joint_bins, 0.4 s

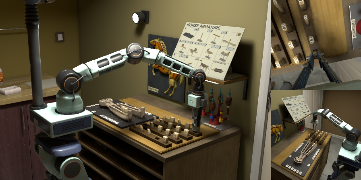R joints 12 67 -36 56 36 67 43, 615 -306 60, 0 0 -100, 100 5 0, 16. Torso joints 407. Base. Camera -711 -1538 767, 57 77 -27, 80 -60 1

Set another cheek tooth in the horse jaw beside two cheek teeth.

124 116 119 129 129 142 128 0 128 128 128 128
